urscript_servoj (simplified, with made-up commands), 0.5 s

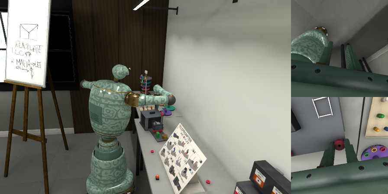R joints 100 45 -87 110 125 -112 130, 488 -194 158, 0 0 -100, 48 88 0, 24. L joints 25 84 -34 135 100 -96 -22, 334 357 53, -1 0 -100, 98 -18 -1, 32. Torso joints 240. Base. Camera -946 -1205 919, 73 59 -35, 64 -77 4
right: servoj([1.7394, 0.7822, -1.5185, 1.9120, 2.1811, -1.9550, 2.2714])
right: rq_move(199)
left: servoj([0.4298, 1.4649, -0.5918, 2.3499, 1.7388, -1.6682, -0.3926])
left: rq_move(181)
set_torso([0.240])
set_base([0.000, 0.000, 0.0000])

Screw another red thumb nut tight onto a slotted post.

right: servoj([1.8197, 0.7879, -1.6213, 1.9150, 2.1709, -1.8549, 2.7957])
right: rq_move(164)
left: servoj([0.4301, 1.4653, -0.5917, 2.3513, 1.7393, -1.6690, -0.3911])
set_base([0.000, 0.000, 0.0002])
